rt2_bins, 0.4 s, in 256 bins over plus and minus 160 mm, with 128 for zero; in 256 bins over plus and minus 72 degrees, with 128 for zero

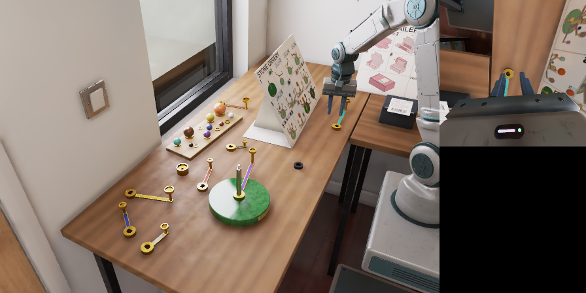R 387 -302 88, 0 0 -100, 97 22 0, 30. Base. Camera 197 893 758, 40 -71 -58, -88 -47 -3

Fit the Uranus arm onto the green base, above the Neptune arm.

0 120 83 121 128 128 106 185 128 128 128
